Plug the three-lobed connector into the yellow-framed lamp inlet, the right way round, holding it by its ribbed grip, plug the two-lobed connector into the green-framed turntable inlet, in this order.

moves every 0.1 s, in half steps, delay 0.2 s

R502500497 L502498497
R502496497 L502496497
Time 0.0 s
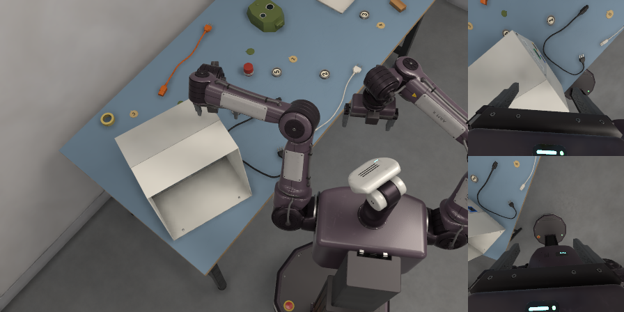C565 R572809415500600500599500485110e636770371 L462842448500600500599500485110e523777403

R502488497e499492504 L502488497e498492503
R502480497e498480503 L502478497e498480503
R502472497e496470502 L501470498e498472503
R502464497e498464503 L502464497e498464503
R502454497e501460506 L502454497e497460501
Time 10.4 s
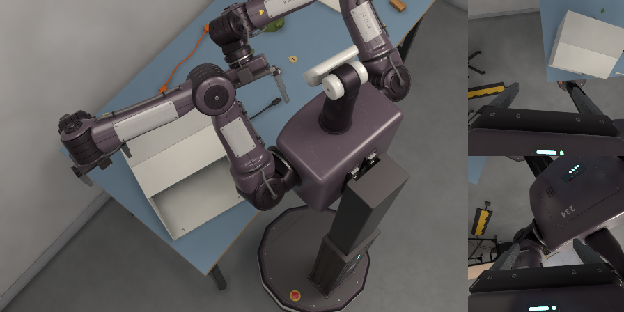C565 R501758398541559430590462520110e551735482 L398780375500600500577500564110e473715390

R516468473481516454500
R513462478482514452500
R513458482482512449500
R513456487482510449500
R510454495483510447500
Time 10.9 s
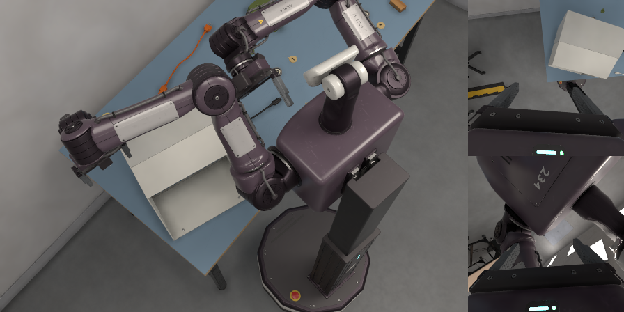C565 R505749391548525416568429517110e545753490 L398780375500600500577500564110e473715390

R508452502484506446500
R505450510485504444500
R502452515484502441500
R500452523484498441500e499590506
R497454533483496443500e503596502
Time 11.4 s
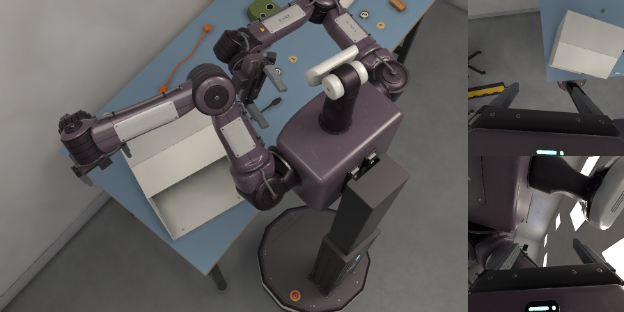C565 R506736391545487412525407527110e544774494 L398780375500600500577500564110e473715390

R495458539483494443500e508596498
R493462547484492441500e514596492
R490466552484490441500e519594488
R487474560482488440500e525590485
R484482565481486442500e528590480
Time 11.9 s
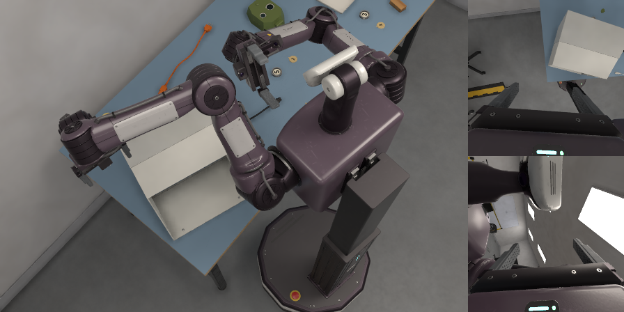C565 R503724402532451419470414541110e547799493 L398780375500600500577500564110e473715390

R482488569479484441500e531590472
R481496570478484443500e537586469
R481506575476482443500e542582462
R480516576474480442500e545580457
R479528578474480442500e549574453
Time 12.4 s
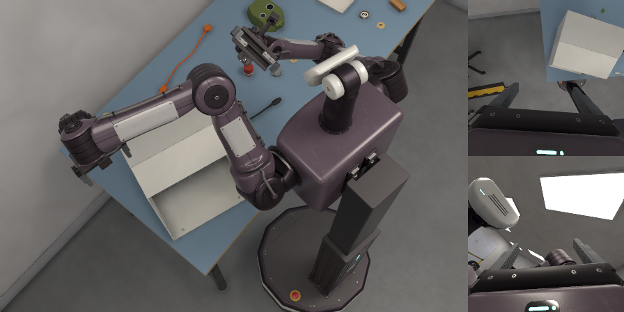C565 R497721421506425434424454545110e557823486 L398780375500600500577500564110e473715390

R475538581472486446500e553568450
R454556592470508449500e558562446
R421582604476546458500e558550451
R408592599494574471500e546530467
R414590584513582478500e532516482
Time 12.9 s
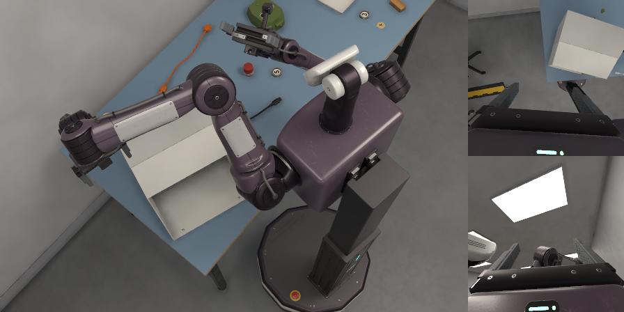C565 R486733445466416457413511547110e572841472 L399780375500600500577500564110e473715390

R424590576522580478500e523510488
R433594572529576475500e522508490
R442602570534572471500e522508490
R452608569538568467500e522506490
R460614567542562465500e522506490
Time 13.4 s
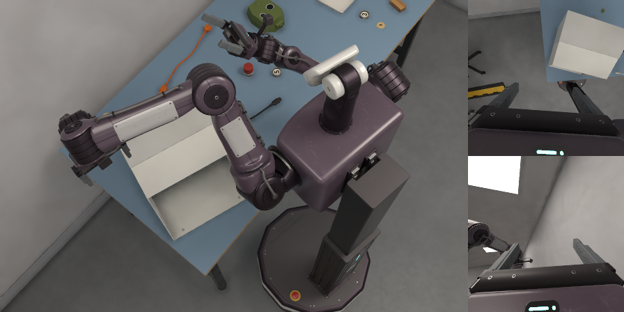C565 R463760468426434487473511596110e581845468 L398780375500600500577500564110e473715390

R467620566545558460500e520506491
R475626564548552454500e520506491
R486630559550546451500e522504490
R495634555550540448500e522502490
R505640554550536444500e521504489
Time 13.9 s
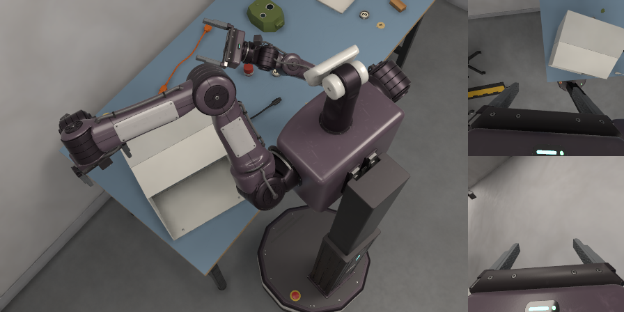C565 R452794487406467512524467592110e587847465 L398780375500600500577500564110e473715390

R516644551552530440500e521504489
R527652549551522435500e521504489
R539660544547518430500e521502489
R552666541544512426500e520502486
R568670534540504422500e520502486
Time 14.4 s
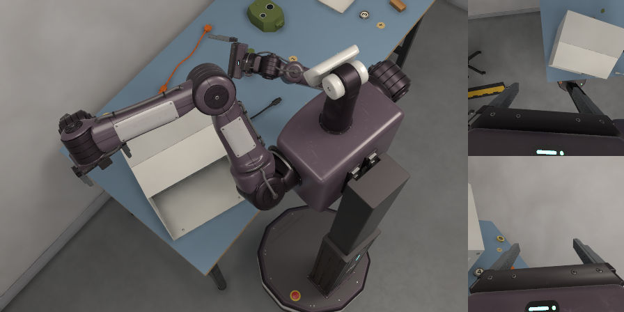C565 R456835501407511534511418556110e594847461 L399780375500600500577500564110e473715390

R584672527536500417500e520502486
R604674521531494414500e520502486
R631682516518496408500e519502484
R645662519493520423500e509504485
R618602522472554462500e493506491
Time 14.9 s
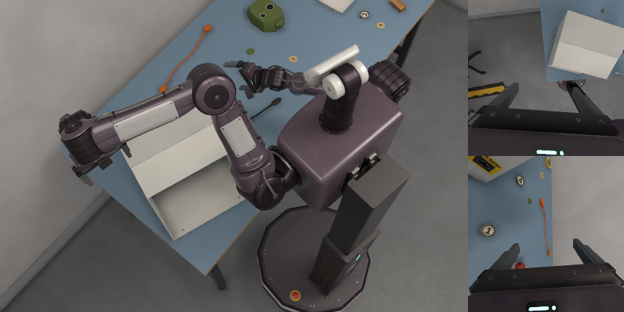C565 R479884510436561547443422525110e601848457 L398780375500600500577500564110e473715390

R570542523468574499500e480506498
R532508521473576518500e476504502
R519496519477574523500e475504503
R519496516479572523500e476504504
R519496511481570524500e479502504
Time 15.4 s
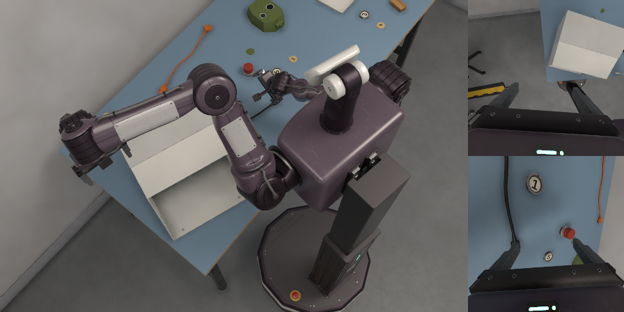C565 R501903515475583550457444571110e599849456 L399780375500600500577500564110e473715390

R519496511484568523500e479502504
R518498509487568522500e479502504
R517498506488566521500e479502504
R517498503488564521500e480502502
R517498503489564519500e482502503
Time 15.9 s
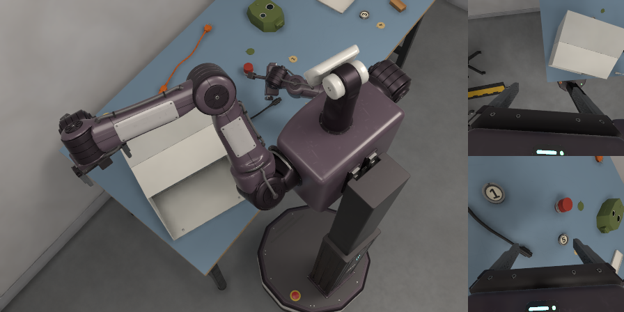C565 R506903518489587548524456586110e594849456 L399780375500600500577500564110e473715390

R516498500490562517500e482502503
R514496499491560518500e482502503
R514496497492558516500e483500501
R512498496493556515500e483500501
R510498495493554515500e483500501
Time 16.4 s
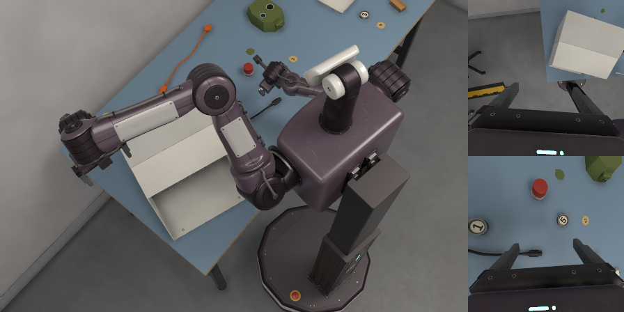C565 R510903519500591542576473559110e590850457 L399780375500600500577500564110e473715390

R510498495494552513500e483500501
R510496495496550511500e485500502
R510496495496550511500
R509496493496548511500
R508498491497544510500
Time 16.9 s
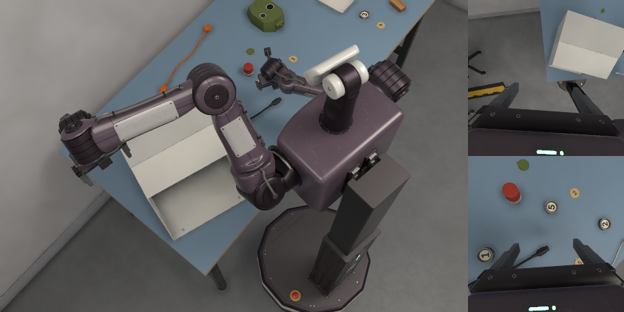C565 R512902518508593535598486514110e587850457 L398780375500600500577500564110e473715390

R508498491498542508500
R507496492498540508500
R505496491499538506500e492500502
R505498491499536506500
R507498492499532506500
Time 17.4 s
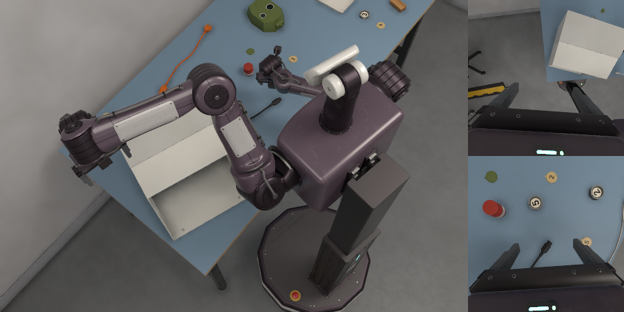C565 R513902516513595527596495473110e584850457 L398780375500600500577500564110e473715390

R504496493499530506500
R504496493498528503500
R504498493498526503500
R502498492498524503500
R503496495499522502500
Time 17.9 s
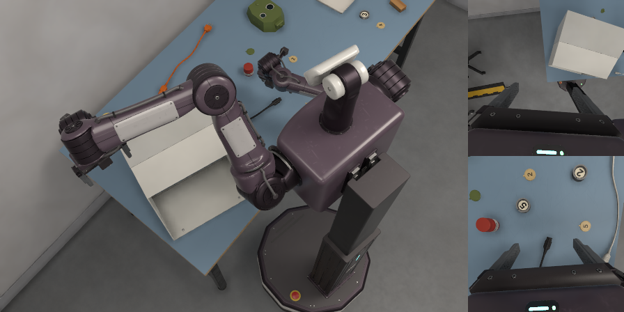C565 R514901514516596522584498445110e582850458 L399780375500600500577500564110e473715390

R503496495501520503500
R503498495501516503500e496502495
R503498495499512502500
R505498496499512502500
R504498498499510502500
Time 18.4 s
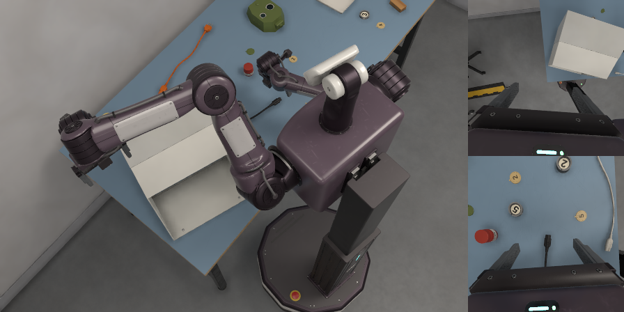C565 R514901512518597518572500431110e581850458 L398780375500600500577500564110e473715390

R501498498500506500500
hold
hold
hold
hold
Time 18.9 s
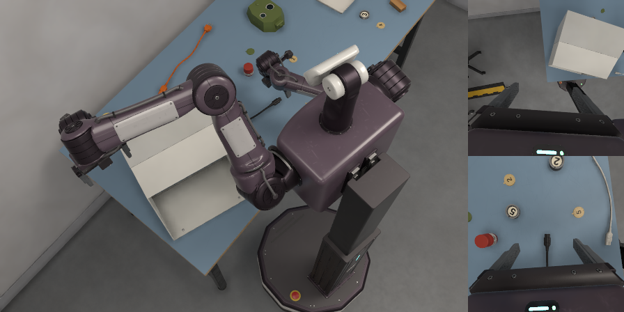C565 R514901512518597516567500426110e581850458 L398780375500600500577500564110e473715390

hold
R505500499
R505498499
hold
R503498499
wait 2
R499512495505502496460
R493526491508506491460
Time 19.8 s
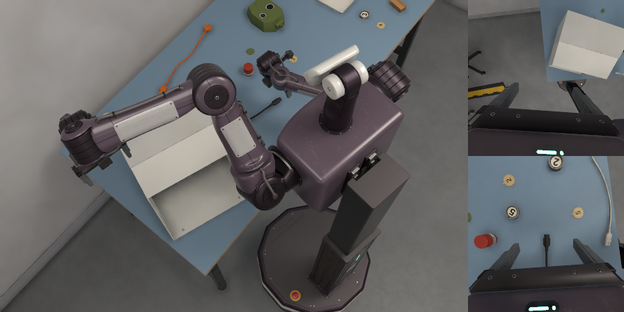C565 R515901512518597516568500426110e581850458 L398780375500600500577500564110e473715390

R491534492513508487460
R487536490514506485500
R490534489513506487460
R492530490512506488464
R493528491509506489500
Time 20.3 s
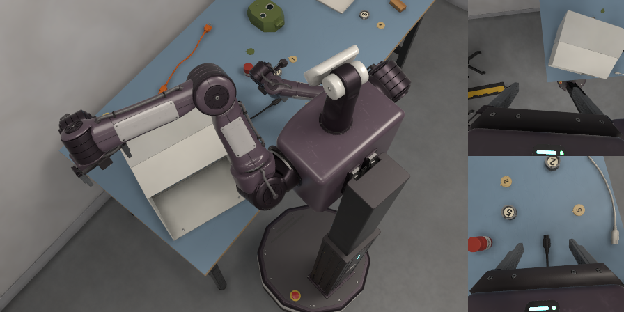C565 R512910509531592525563500422072e576847463 L398780375500600500577500564110e473715390

R495520492508504491500
R499510495
hold
hold
hold
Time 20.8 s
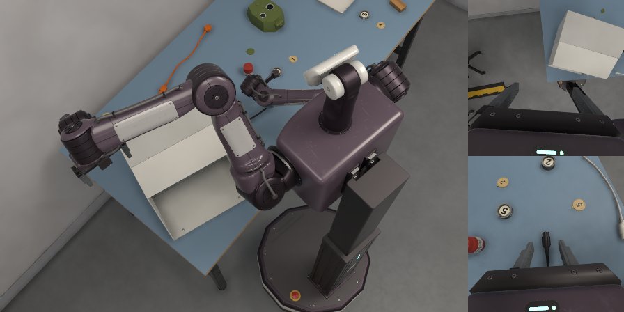C565 R510915508538587530560500420050e570846463 L398780375500600500577500564110e473715390

R507514504
R510530506
R510536503
R508534502
R504528500500500500500
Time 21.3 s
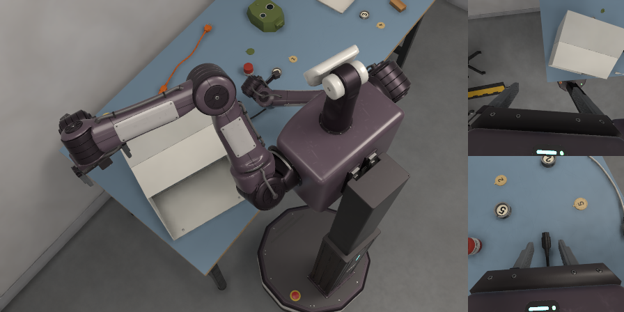C565 R511919509538588529560500420050e569847461 L398780375500600500577500564110e473715390

R503520499
R502510501
hold
R503498499500500500500
hold
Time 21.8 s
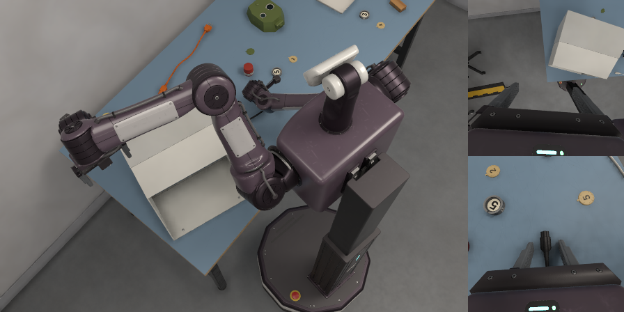C565 R512925509539587529560500420050e567847459 L398780375500600500577500564110e473715390

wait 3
R503500499500500500460
R504500500500500500460
R503498499500500500460
R503498499500500500460
R503500499500500500468
hold
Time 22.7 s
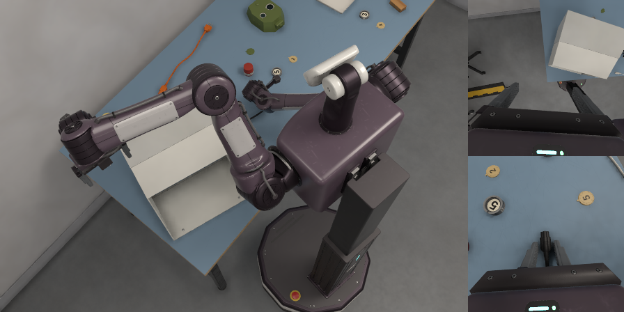C565 R512925509539587529560500420022e566847459 L398780375500600500577500564110e473715390

hold
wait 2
R502498501e508498507
Re513498510
hold
Re506498506
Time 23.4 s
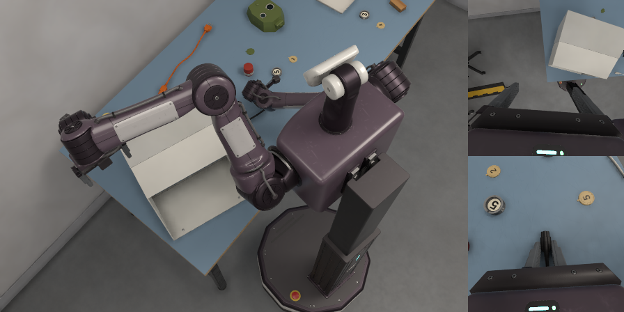C565 R512925509539587529560500420021e568847461 L398780375500600500577500564110e473715390

R503496499
R502478497
R500456493501500498500
R500438493503498495500
R496424491506496494500
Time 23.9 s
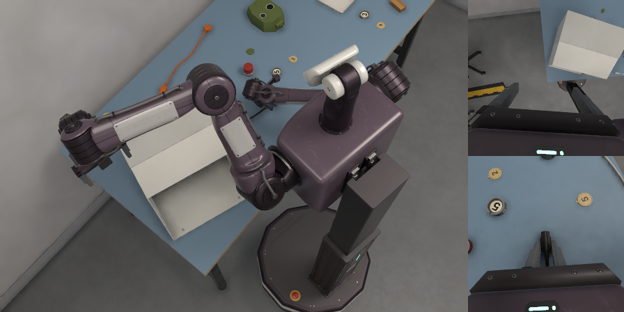C565 R511920509539587530560500420021e571847462 L398780375500600500577500564110e473715390

R491420492506486494500
R486426496505474491500
R486438501507470492500
R485448502506468494500
R485452502505466496500e510492515
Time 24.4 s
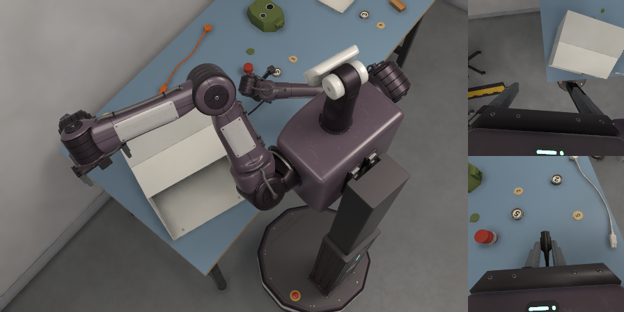C565 R508901507538582542573500432021e576843470 L398780375500600500577500564110e473715390

R483454501505466496500
R485454502507466497500
R483454501507466497500
R482454503507466497500
R480454502508466498500
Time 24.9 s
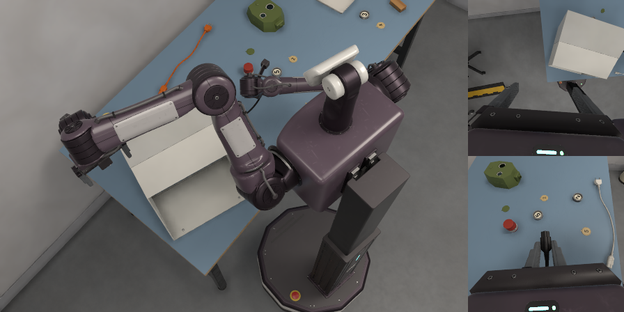C565 R503888508525578557592500460021e580840475 L398780375500600500577500564110e473715390

R481452500508466498500
R483452501508468498500
R481454500507466500500
R479454499507466500500
R481452500507466500500
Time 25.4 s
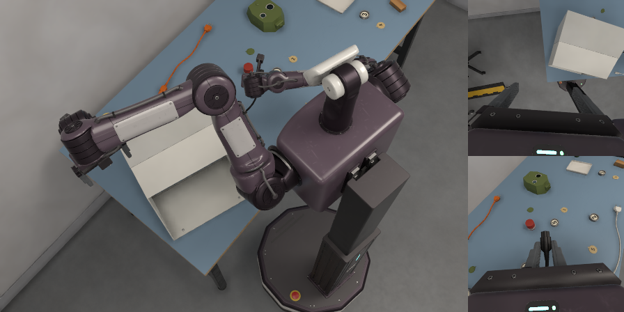C565 R496875508505573568600500492021e584836481 L398780375500600500577500564110e473715390

R479452499507466500500
R479452499506466501500
R480454498508466502500
R480454498508466502500
R480452498508466502500
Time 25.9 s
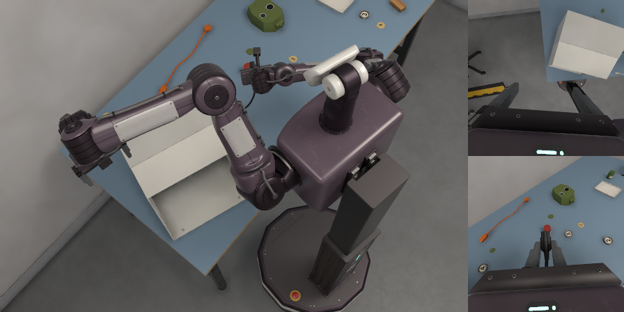C565 R490862508482568571597500524021e589832485 L398780375500600500577500564110e473715390

R481454496507466504500
R481454496507466504500
R480454498507466504500
R480454495507466504500
R478452494504466505500e504520481
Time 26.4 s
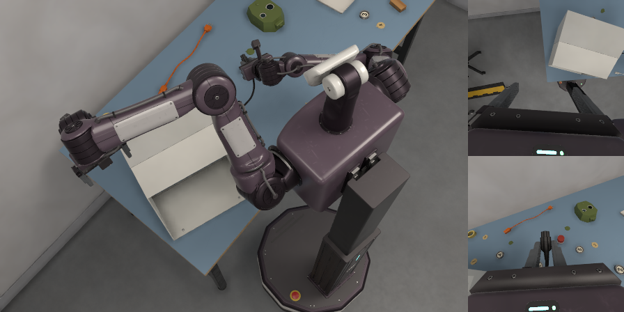C565 R483848507455562565582500557021e595831485 L399780375500600500577500564110e473715390

R479454492504466505500e499524474
R481456493504466505500e494530471
R482458491504466505500e486528473
R485460491504466505500e477522479
R484464488502466504500e475512492
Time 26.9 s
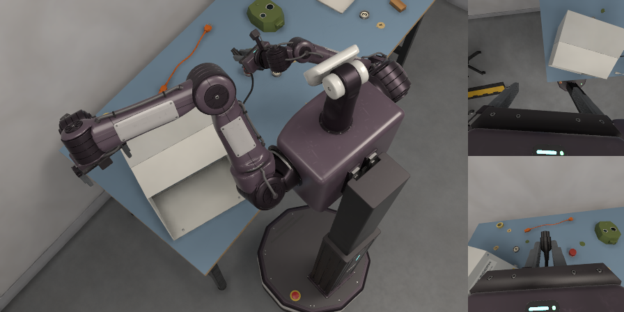C565 R478837506435557550561500579021e595837478 L399780375500600500577500564110e473715390

R484468488501466503500e473500502
R487470487502466501500e476492513
R489476484500464500500
R490480482498464499500
R494488480499466497500
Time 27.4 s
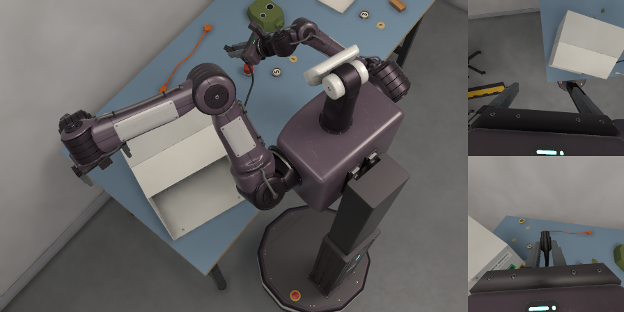C565 R473829502421555527532500595021e589837479 L399780375500600500577500564110e473715390

R496498479499466495500e492474528
R497514477500464493500e504468533
R500530477500466493500e513470529
R501552475501466491500e514478520
R504572474502466489500e505490508
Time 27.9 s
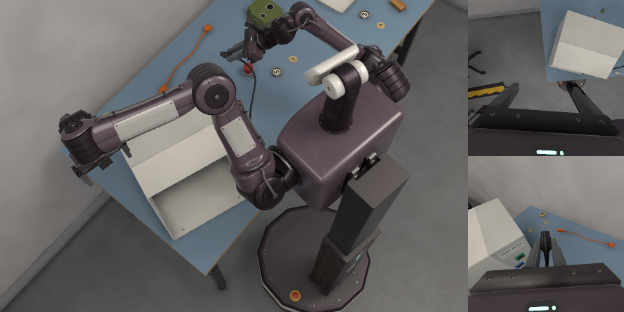C565 R471831496419559499499500600021e589830486 L399780375500600500577500564110e473715390

R506588475502470489500e499504497
R504600474502472489500
R506602475503474490500
R506602478503476490500
R508602479503480490500
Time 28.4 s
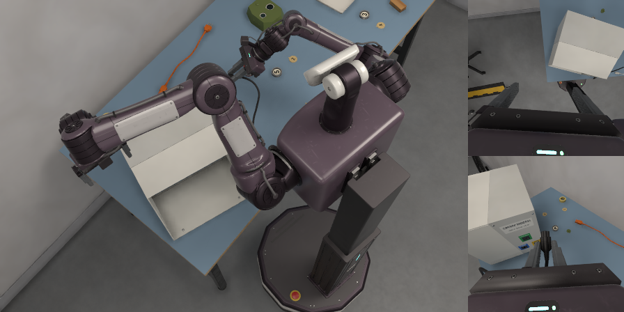C565 R472859489430567477468500595021e589831486 L399780375500600500577500564110e473715390

R509600482503482490500
R508590484504482493500
R507578485504484493500
R506562487504488493500
R504548489503492495500
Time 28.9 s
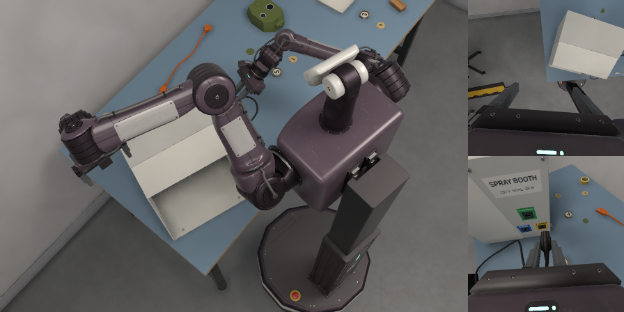C565 R473883485439573468454500589021e585834483 L399780375500600500577500564110e473715390

R504528493501494498500
hold
hold
hold
R494512494504500493500
R486526489507500488500
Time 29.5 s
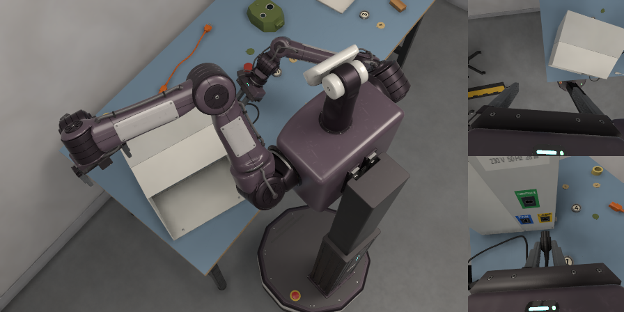C565 R473890484442574466450500587021e584834483 L399780375500600500577500564110e473715390

R481530489508502486500
R482530487508502486500
R484526488507500488500
R491520492505500491500
R498510496
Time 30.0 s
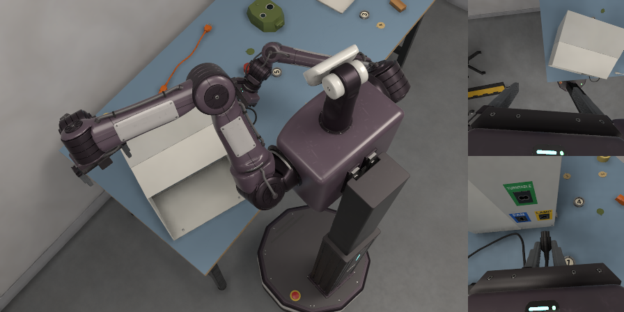C565 R468897481450582471451500587021e574834482 L398780375500600500577500564110e473715390

hold
R503498499
hold
R501500498501500498500
R492512493504500493500
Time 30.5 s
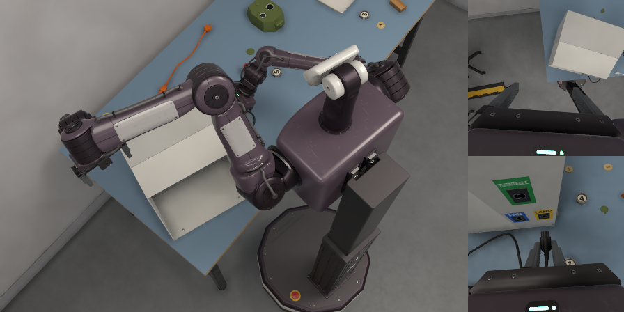C565 R467899481453584473451500587021e572834481 L399780375500600500577500564110e473715390

R482524487506500490500
R474526482507500488500
R472520481506500490500
R477510484504500493500
R484504488503500495500
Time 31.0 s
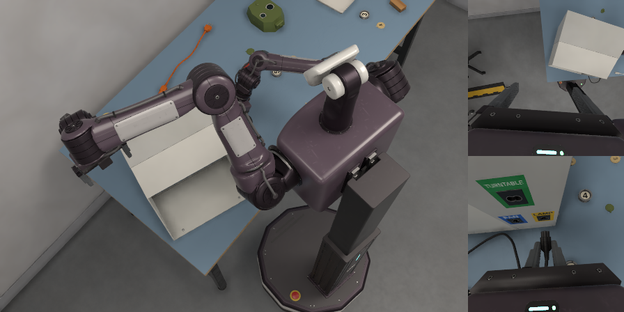C565 R462904478459588476451500587021e562833479 L398780375500600500577500564110e473715390

R494500494
hold
hold
hold
R496498495499498502500
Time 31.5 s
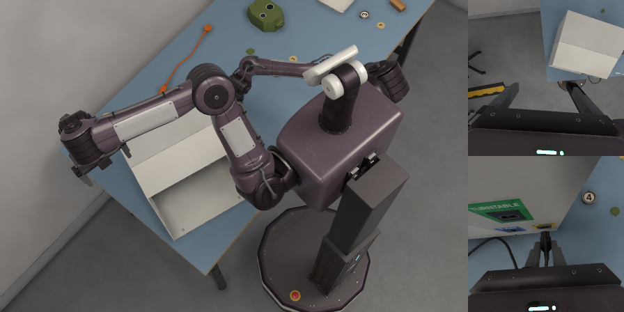C565 R459906476462590478451501587021e559832478 L398780375500600500577500564110e473715390

R491500492
R492498493
R496498495
R498498496499500502500
R496496495
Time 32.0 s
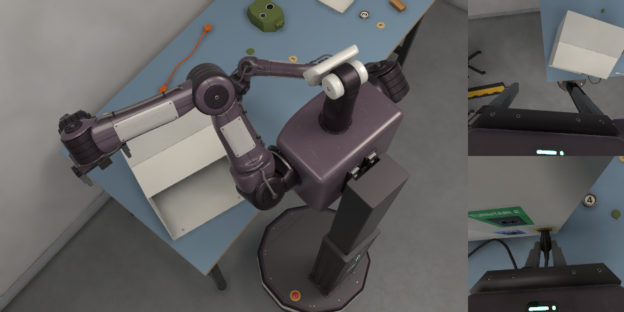C565 R457906475462590477450501587021e557832477 L398780375500600500577500564110e473715390

R494494494
R492494493499500502500
R489492491498500503500
R487492490
R487492490
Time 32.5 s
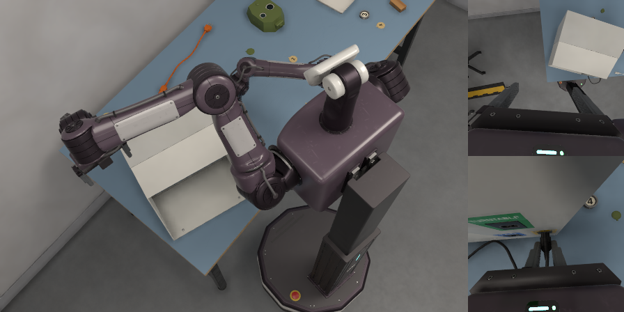C565 R456906474462589477450501587021e556832477 L399780375500600500577500564110e473715390

R486492489
R484492488
R482492487497500505500
R479490485
R477490484
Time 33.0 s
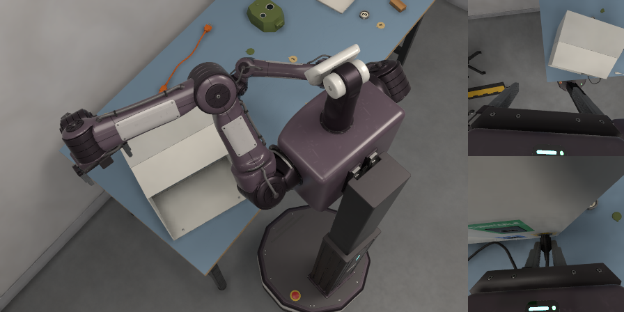C565 R455906474462590477450501587021e554831476 L399780375500600500577500564110e473715390

R475490483
R474488482
hold
R480488486498500508500
hold
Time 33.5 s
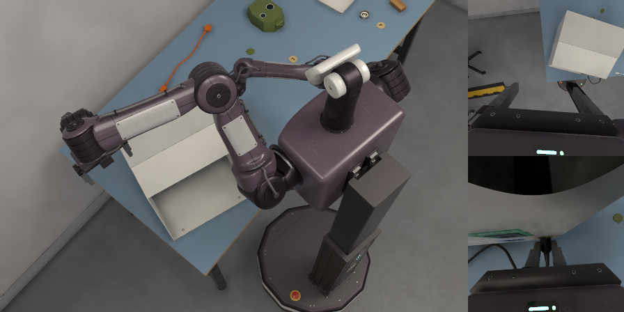C565 R454906473463590477450502587021e552831476 L399780375500600500577500564110e473715390

hold
R487492490499500506500
R494494494500500504500
R499496497
R504498498499500502500
